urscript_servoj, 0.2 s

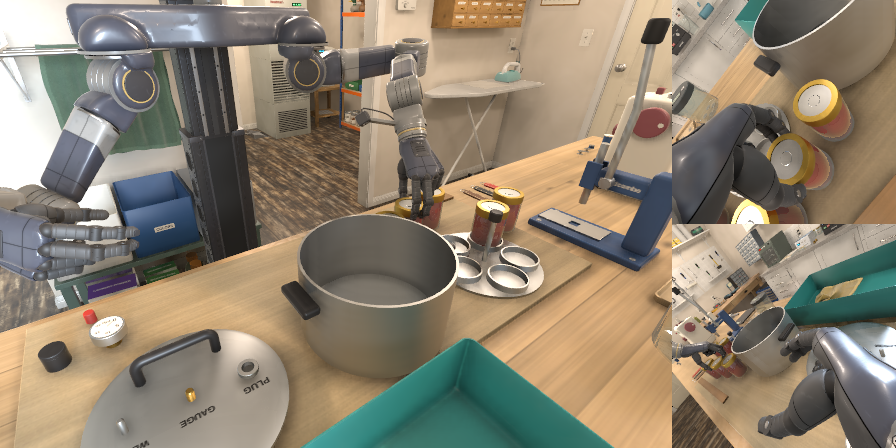R joints 67 49 -37 75 107 -99 11, 455 -301 204, -25 91 -34, 96 27 0, 80, tips 15 -1 124, 24 94 125, 6 95 125, -10 40 66, -21 39 60. L joints 68 94 -97 110 73 -49 30, 488 233 100, 0 1 -100, -94 33 0, 58, tips 15 -10 124, 24 -83 125, 6 -82 125, -10 -41 58, -21 -40 53. Torso joints 590. Base. Camera 966 -279 450, -72 48 -50, 55 83 0
servoj([1.1609, 0.8529, -0.6454, 1.3155, 1.8678, -1.7351, 0.1838]) # right
rq_move(42) # right
set_thumb([0.015, -0.001, 0.124]) # right
set_index([0.024, 0.094, 0.125]) # right
set_middle([0.006, 0.095, 0.125]) # right
set_ring([-0.010, 0.040, 0.066]) # right
set_little([-0.021, 0.039, 0.060]) # right
servoj([1.1836, 1.6361, -1.7008, 1.9143, 1.2728, -0.8470, 0.5231]) # left
rq_move(102) # left
set_thumb([0.015, -0.010, 0.124]) # left
set_index([0.024, -0.083, 0.125]) # left
set_middle([0.006, -0.082, 0.125]) # left
set_ring([-0.010, -0.041, 0.058]) # left
set_little([-0.021, -0.040, 0.053]) # left
set_torso([0.590])
set_base([0.000, 0.000, 0.0000])

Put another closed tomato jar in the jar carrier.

servoj([1.1601, 0.8558, -0.6444, 1.3168, 1.8695, -1.7347, 0.1880]) # right
set_middle([0.006, 0.094, 0.125]) # right
set_little([-0.022, 0.040, 0.059]) # right
servoj([1.1875, 1.6093, -1.6786, 1.9146, 1.2638, -0.8759, 0.5115]) # left
rq_move(140) # left
set_thumb([0.017, -0.031, 0.122]) # left
set_index([0.023, -0.073, 0.124]) # left
set_middle([0.006, -0.071, 0.123]) # left
set_ring([-0.010, -0.042, 0.056]) # left
set_little([-0.021, -0.041, 0.051]) # left
set_torso([0.588])
